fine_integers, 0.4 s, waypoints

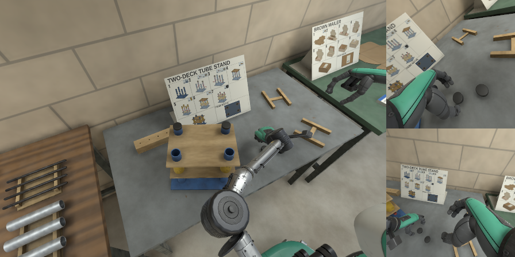R 541 -294 312, 8 50 -86, 99 -17 -1, 46, tips 15 16 124, 24 77 126, 7 77 125, -10 40 66, -22 40 59. L 589 -114 60, -5 -13 -99, -94 34 0, 54, tips 15 -12 124, 24 -81 125, 6 -81 125, -10 -40 66, -21 -39 59. Base. Camera 312 357 770, 57 -24 -79, -43 -90 -4
54115,-29421,31190,-20928,-17649,-5666,4635,1455,1591,12437,2368,7735,12554,656,7716,12550,-1006,4024,6602,-2159,3957,5907,58907,-11394,6014,17432,-24730,1165,5416,1456,-1193,12418,2399,-8099,12544,625,-8119,12542,-1009,-4031,6573,-2106,-3938,5922,0,0,0

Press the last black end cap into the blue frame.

54133,-29425,31171,-20928,-17647,-5664,4668,1460,1600,12438,2365,7740,12552,659,7733,12554,-1011,4018,6541,-2091,3969,5855,58732,-11396,2724,17324,-24802,1159,5417,1478,-1190,12491,2397,-8116,12546,622,-8128,12542,-1014,-4035,6544,-2144,-3937,5855,-22,-27,0
